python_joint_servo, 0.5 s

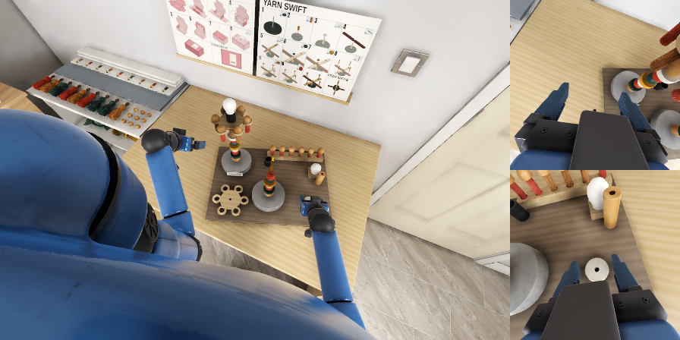R joints -26 -2 86 -7 -39 9, 533 -15 36, 67 24 -71, 34 -94 0, 60. L joints 44 3 115 20 -83 -29, 476 487 213, 63 13 -77, 19 -98 0, 94. Torso joints 743. Base. Camera 93 30 874, 48 23 -85, 43 -90 0
right.servo_j([-0.449, -0.031, 1.500, -0.117, -0.687, 0.163])
right.gripper.move(0.060)
left.servo_j([0.761, 0.053, 2.011, 0.352, -1.457, -0.499])
left.gripper.move(0.094)
torso.move(0.743)
base.move(0.000, 0.000, 0.000)

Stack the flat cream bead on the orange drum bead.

right.servo_j([-0.449, -0.027, 1.474, -0.120, -0.665, 0.167])
right.gripper.move(0.020)
